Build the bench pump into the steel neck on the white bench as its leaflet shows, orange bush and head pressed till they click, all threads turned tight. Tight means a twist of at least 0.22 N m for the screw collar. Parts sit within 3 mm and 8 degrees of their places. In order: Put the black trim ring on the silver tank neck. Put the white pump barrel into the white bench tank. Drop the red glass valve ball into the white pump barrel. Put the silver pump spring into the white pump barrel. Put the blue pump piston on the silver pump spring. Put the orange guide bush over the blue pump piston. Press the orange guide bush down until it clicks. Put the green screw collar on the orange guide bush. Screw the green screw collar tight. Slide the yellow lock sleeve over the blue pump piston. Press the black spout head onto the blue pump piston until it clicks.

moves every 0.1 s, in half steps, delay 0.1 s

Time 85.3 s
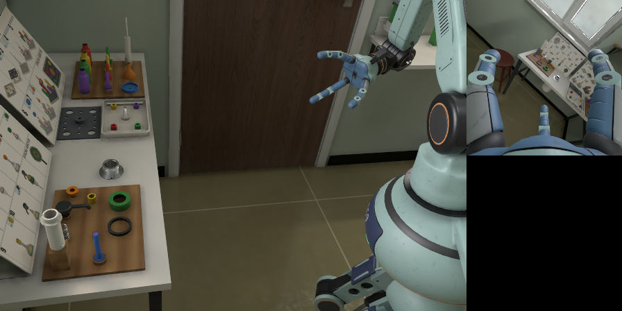C538 R571628488420516442441494580142t500418647i571541647m429541647e614539488

hold
B504500500
B516500500
B531501500
B545501500
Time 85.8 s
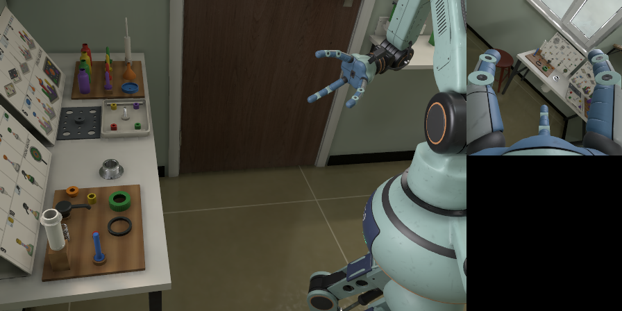C538 R566627489420516442441493580142t500418647i571541647m429541647e608539489

B554502500
B559502500
B557501500
B552501499
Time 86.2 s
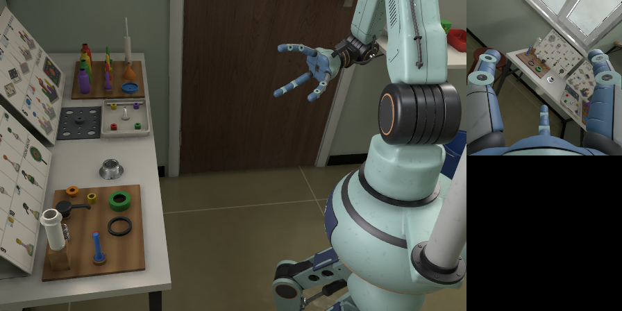C538 R541628493420516442441494580142t500418647i571541647m429541647e584539493

B543501499
B528501500
B513500500
hold
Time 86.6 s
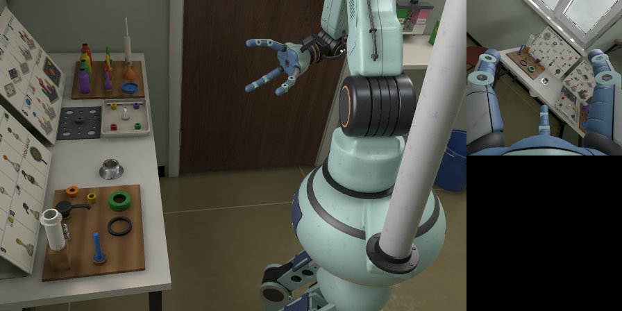C538 R527628496420516442441494580142t500418647i571541647m429541647e570539495

hold
hold
hold
hold
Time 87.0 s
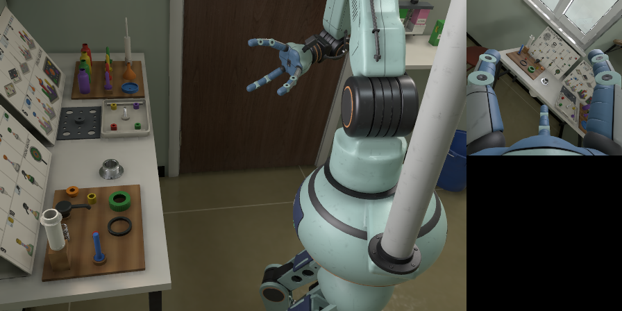C538 R528628496420516442441493580142t500418647i571541647m429541647e571539495

hold
hold
R492506498502496500500t500509500i492495500m508495500
R482514497504492498500t500512500i490494500m510494500
